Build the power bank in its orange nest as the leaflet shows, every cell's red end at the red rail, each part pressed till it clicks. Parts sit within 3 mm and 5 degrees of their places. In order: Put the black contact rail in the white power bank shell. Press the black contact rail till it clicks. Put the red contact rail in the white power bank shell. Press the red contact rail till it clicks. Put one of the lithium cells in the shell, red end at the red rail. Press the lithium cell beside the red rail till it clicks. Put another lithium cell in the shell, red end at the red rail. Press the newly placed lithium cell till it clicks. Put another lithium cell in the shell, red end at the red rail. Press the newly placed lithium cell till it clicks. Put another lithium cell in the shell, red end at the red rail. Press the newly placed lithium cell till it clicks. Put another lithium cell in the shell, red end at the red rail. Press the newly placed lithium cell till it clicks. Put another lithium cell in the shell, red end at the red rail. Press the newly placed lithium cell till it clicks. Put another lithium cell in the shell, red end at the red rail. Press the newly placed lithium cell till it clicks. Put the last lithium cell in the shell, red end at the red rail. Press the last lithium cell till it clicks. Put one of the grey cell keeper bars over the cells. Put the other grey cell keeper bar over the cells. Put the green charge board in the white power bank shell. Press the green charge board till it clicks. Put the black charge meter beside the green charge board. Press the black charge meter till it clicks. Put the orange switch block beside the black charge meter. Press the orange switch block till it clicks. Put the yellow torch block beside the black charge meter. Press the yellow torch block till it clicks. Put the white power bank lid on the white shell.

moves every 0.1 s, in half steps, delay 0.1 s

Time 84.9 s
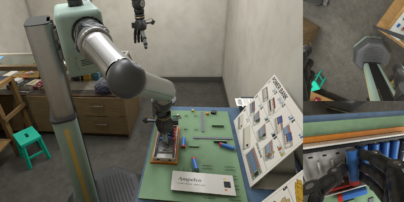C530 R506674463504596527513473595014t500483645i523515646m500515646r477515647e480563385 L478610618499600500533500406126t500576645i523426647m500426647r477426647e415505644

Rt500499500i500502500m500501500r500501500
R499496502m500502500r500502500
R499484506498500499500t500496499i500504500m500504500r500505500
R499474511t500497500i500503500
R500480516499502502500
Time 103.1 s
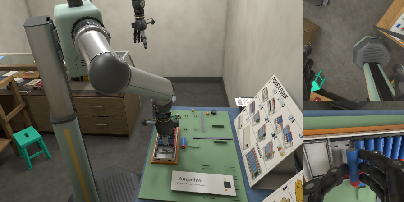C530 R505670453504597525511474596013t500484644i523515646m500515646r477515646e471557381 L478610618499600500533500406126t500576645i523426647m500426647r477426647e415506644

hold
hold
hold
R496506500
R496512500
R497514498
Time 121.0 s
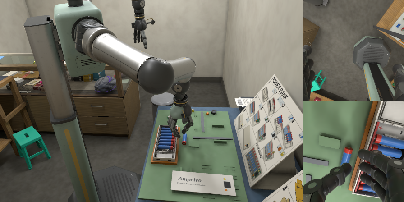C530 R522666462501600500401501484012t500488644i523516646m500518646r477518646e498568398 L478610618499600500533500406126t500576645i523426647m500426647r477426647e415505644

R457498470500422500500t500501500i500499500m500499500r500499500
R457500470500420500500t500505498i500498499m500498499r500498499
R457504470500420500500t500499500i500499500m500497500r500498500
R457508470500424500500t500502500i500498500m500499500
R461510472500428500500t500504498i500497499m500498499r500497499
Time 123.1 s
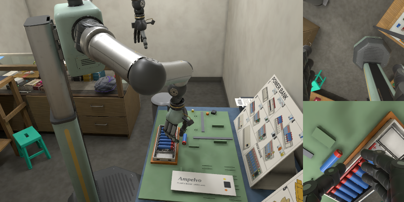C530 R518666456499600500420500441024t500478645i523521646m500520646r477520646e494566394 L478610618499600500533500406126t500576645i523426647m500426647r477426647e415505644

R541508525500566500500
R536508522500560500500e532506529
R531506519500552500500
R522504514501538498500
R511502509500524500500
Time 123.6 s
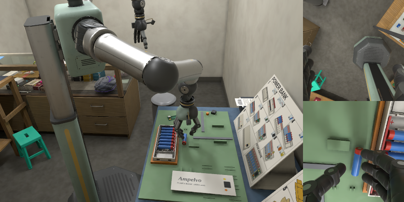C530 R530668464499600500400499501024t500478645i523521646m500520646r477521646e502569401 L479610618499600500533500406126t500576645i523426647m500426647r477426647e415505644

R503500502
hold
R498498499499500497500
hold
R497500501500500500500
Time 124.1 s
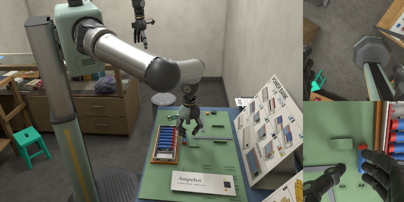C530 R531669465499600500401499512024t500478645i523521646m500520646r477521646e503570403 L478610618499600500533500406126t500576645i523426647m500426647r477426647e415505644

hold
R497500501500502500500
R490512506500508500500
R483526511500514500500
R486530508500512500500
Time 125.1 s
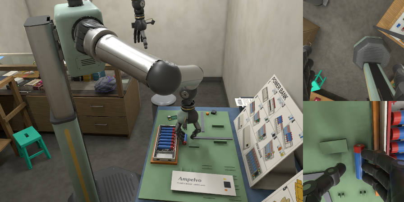C530 R530675466500600501402500519024t500478645i523521646m500521646r477521646e504573404 L478610618499600500533500406126t500576645i523426647m500426647r477426647e415505644

R516502495
R516504495i500498500
Rm500498500r500498500
R506508497i500498501m500498501
Ri500498501r500498501
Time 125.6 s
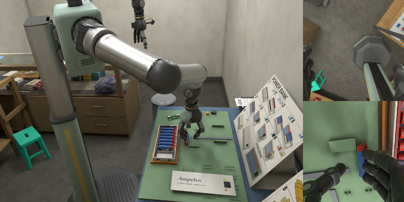C530 R534674466499600501402499519025t500478645i523521646m500521646r477521646e505572405 L478610618499600500533500406126t500576645i523426647m500426647r477426647e415505644

R501508498m500499501
hold
hold
R488506500
R477502504501502498500
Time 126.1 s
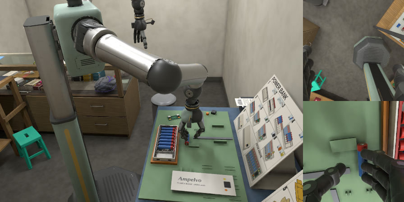C530 R534674465499600501402499519024t500478645i523520647m500520647r477520647e505572405 L478610618499600500533500406126t500576645i523426647m500426647r477426647e415505644

R479508505
R487514502m500501500r500501500
R494516499
R499520497i500501500
R504518497i500499500
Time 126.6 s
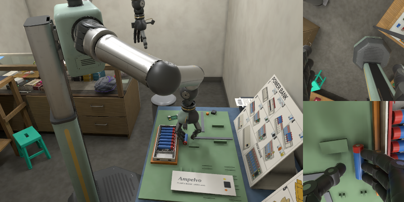C530 R530675466499600501402499520024t500478645i523520647m500520647r477520647e504573404 L478610618499600500533500406126t500576645i523426647m500426647r477426647e415505644

R504518497
Ri500499500
hold
hold
Ri500497500m500497500r500497500
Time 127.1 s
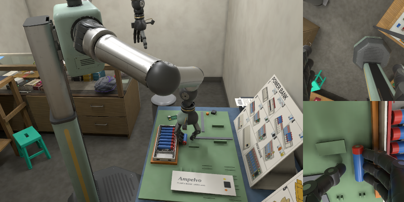C530 R530677467498600501402498520027t500478645i523522646m500523647r477523647e504574405 L478610618499600500533500406126t500576645i523426647m500426647r477426647e416505644

hold
R496502500t500501500i500499500m500498500r500498500
R493506501499498497500t500504501i500499500m500495500r500495500
R488512500498494499500t500504500m500495500r500494500
Rt500505500i500501500m500495500r500494500
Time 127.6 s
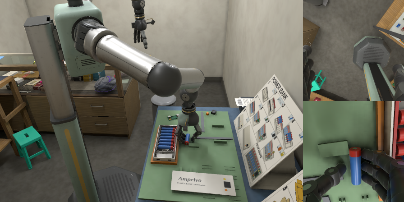C530 R531678466500600501402500520023t500479645i523521646m500520647r477520647e504574405 L478610618499600500533500406126t500576645i523426647m500426647r477426647e415505644

R491514500t500506500m500494500r500494500
R494514499t500507499
R494512499m500494499
R494498499t500506499m500498499r500497499
R495480497501498503500t500507497i500498499m500496498r500496498
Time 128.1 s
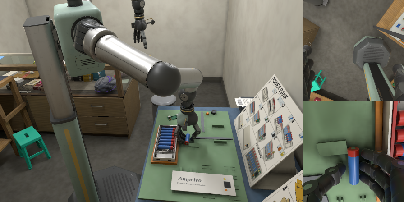C530 R530678466501600500402501518020t500478646i523521646m500517647r477516648e504574405 L478610618499600500533500406126t500576645i523426647m500426647r477426647e415505644

R491456495502492501500t500509496i500496499m500496498r500495498
R483442490500480500500t500510496i500495499m500493498r500494498
R469456481500454500500r500495498
R460476473500432500500m500492497r500494498
R457488470500422500500t500509497
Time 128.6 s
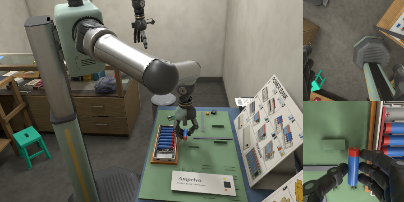C530 R527670465500600501400500507014t500483644i523519646m500515647r477513646e501570400 L478610618499600500533500406126t500576645i523426647m500426647r477426647e415505644

R456494471500422500500
R453496469500420500500i500497499
R453500469500422500500
R452504467500420500500
R454508468500422500500
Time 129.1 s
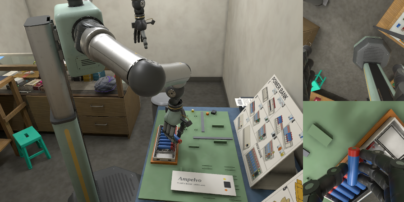C530 R515668456500600501426500433014t500483645i523518646m500515646r477512646e491567392 L479610618499600500533500406126t500576645i523426647m500426647r477426647e415505644

R456508471500426500500
R462508474500436500500
R471506482500452500500
R483504489500470500500
R490500494500486500500
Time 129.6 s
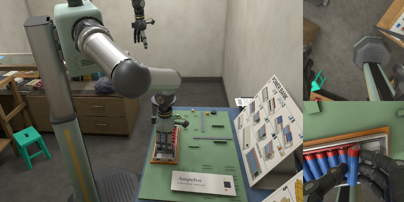C530 R505670448500600500478500402014t500483645i523518646m500515646r477512646e483564387 L478610618499600500533500406126t500576645i523426647m500426647r477426647e415505644

hold
hold
R499500502500500500500
R499500502501498498500
R498502499500488496500
R497504498498480492500
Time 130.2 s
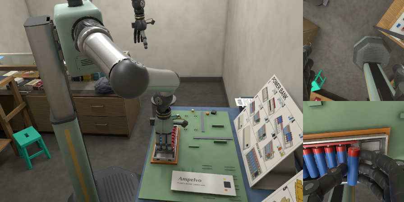C530 R504670448500600500485500401014t500483645i523518646m500515646r477512646e482564386 L478610618499600500533500406126t500576645i523426647m500426647r477426647e415505644

R497506498498482492500
R498506499500488496500
R497506501
R497504501
hold
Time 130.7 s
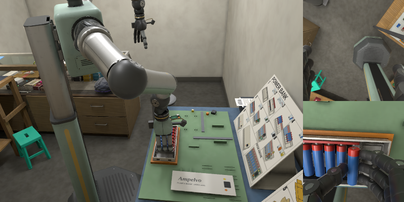C530 R503672448504600500498500400014t500483645i523518646m500515646r477512646e481564386 L478610618499600500533500406126t500576645i523426647m500426647r477426647e415505644

Ri500496499m500493498r500496499
hold
hold
R498500499t500504499i500498499m500496499r500497499
R498502499t500499500i500501500m500500499r500499500
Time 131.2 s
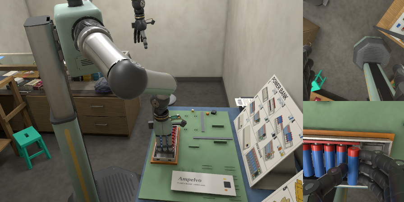C530 R503673448504600500498500400014t500483645i523518646m500515647r477512646e481564386 L478610618499600500533500406126t500576645i523426647m500426647r477426647e415505644

Rm500501500r500501500
Ri500501500
Rt500499500i500502500m500501500r500501500
R499496502m500501500r500501500
R496492507509506500500t500497500i500503501m500504500r500505500
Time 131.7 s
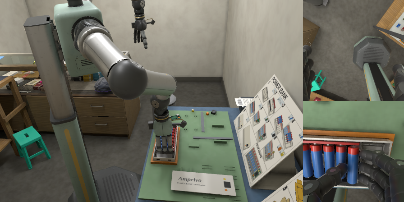C530 R503673448504600500498500400017t500481645i523519646m500516647r477513647e481564386 L478610618499600500533500406126t500576645i523426647m500426647r477426647e415505644

R494488515518510501500m500504500r500507500
R495490518522514501500
R495494518524514502500i500499500
R492496514519510503500t500499500
R495498509512508502500
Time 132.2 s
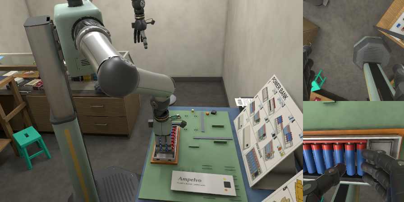C530 R503671451504599512490513401023t500479645i523522647m500520647r477522647e474560383 L478610618499600500533500406126t500576645i523426647m500426647r477426647e415505644

R498508503
R499516502
R500512500
R498510499
Ri500502501m500502501
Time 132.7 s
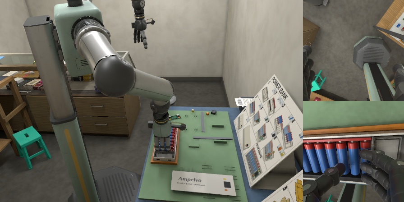C530 R502673453503598519485520403023t500478645i523519646m500519646r477519646e473560382 L478610618499600500533500406126t500576645i523426647m500426647r477426647e415505644

Rm500503501
Ri500503502r500503502
Ri500504502m500504502r500504502
R501504503t500502500i500502502m500502502r500502502
R512484511502512501500t500505500i500497501m500497501r500497501
R528464524503526504500t500503499i500500501m500500501r500500501
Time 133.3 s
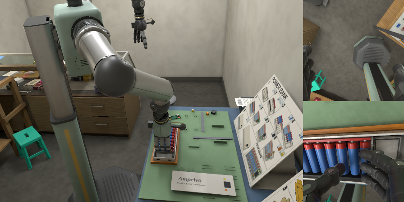C530 R503672453503598519484519403022t500479645i523519647m500519647r477519647e474560382 L478610618499600500533500406126t500576645i523426647m500426647r477426647e416505644

R551462544502548505500t500509497i500495498m500495498r500495498
R571474558500566509500t500515494i500492497m500492497r500492497
R581482565497574510500t500499501i500499500m500499500r500499500e596528553
R583486569496576511500t500501500i500499500m500499500r500498500
R586490568494578510500t500494503i500502501m500502501r500502501
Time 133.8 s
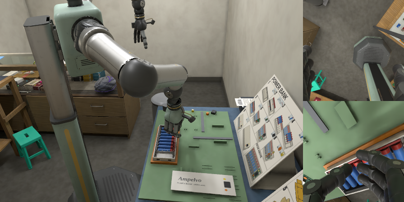C530 R520665466506598516436516425008t500488643i523514646m500514646r477514646e487565389 L479610618499600500533500406126t500576645i523426647m500426647r477426647e415505644

R580498567493578512500i500501501m500501501r500501501
R580504567491576511500
R581510568491576511500
R576512565490572510500e573516607
R566512555491562509500e561502600
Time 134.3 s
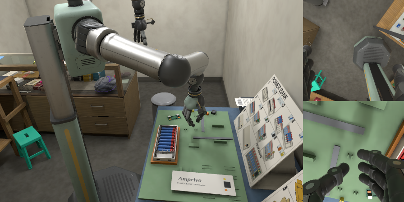C530 R541666483503600507402505479013t500484645i523515647m500515647r477515647e512572413 L478610618499600500533500406126t500576645i523426647m500426647r477426647e415505644

R548508541493544505500e543494579
R529504523495528502500e527488551
R511500509e514492528
R502500501498504499500e507496516
hold
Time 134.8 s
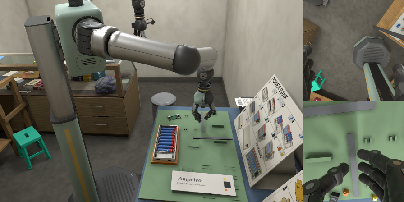C530 R552668493500600500401500515013t500484645i523515647m500515647r477515647e522570431 L478610618499600500533500406126t500576645i523426647m500426647r477426647e415505644

hold
hold
hold
hold
R497498496
hold
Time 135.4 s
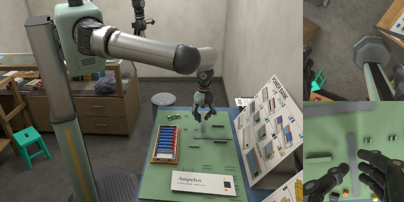C530 R552668493500600500401500515013t500484645i523515647m500515647r477515647e522570431 L478610618499600500533500406126t500576645i523426647m500426647r477426647e415505644

hold
hold
R497522501503500499500
R497544501
R498544499503500499500
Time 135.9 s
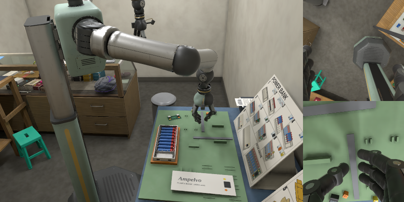C530 R552670493500600501401500515013t500484645i523515647m500515647r477515647e522571431 L478610618499600500533500406126t500576645i523426647m500426647r477426647e415505644

R500532500
R498518499
R497510498
R498504499
hold
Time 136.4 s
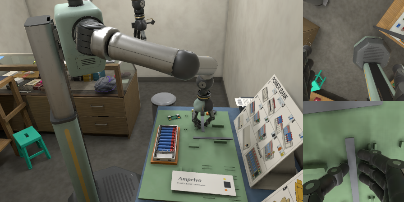C530 R552678493500600502401500515013t500484645i523515646m500515647r477515647e521575432 L478610618499600500533500406126t500576645i523426647m500426647r477426647e415505644

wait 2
R497500501t500503500i500497500m500496500r500496500
R497500501500500500500t500504500i500495500m500495500r500495500
Rm500495500r500495500
Rt500505500i500495500m500494500r500494500
Rt500505500i500495500m500494500r500494500
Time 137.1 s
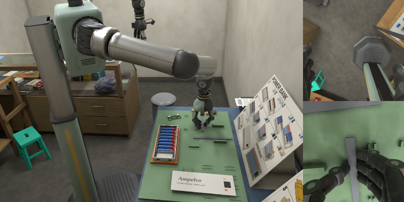C530 R552678493500600502401500515007t500486645i523513647m500511647r477511647e521575432 L478610618499600500533500406126t500576645i523426647m500426647r477426647e415505644

R500500500t500499500i500494500m500499500r500497500
Rt500499500i500494500m500500499r500500499
Rt500505498i500498499m500496498r500496498
Rt500508497i500497498m500495498r500495498
hold
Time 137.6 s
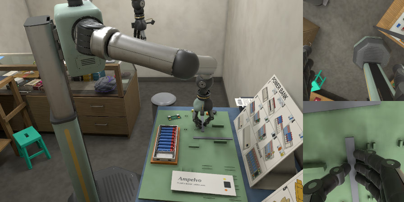C530 R552678493500600502401499515004t500487645i523509648m500509647r477508647e522575432 L478610618499600500533500406126t500576645i523426647m500426647r477426647e415505644

R498500499
hold
R498498499t500504499m500497499r500497499
R499496497t500505498i500498499
R498490499m500496499r500496499
R498480499t500506497i500497499
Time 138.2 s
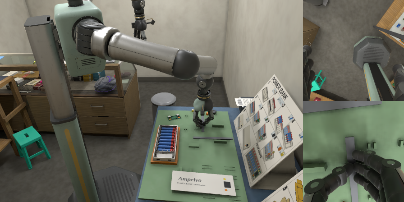C530 R552678493500600502401500515000t500491644i523507646m500506646r477506646e521575432 L478610618499600500533500406126t500576645i523426647m500426647r477426647e415505644

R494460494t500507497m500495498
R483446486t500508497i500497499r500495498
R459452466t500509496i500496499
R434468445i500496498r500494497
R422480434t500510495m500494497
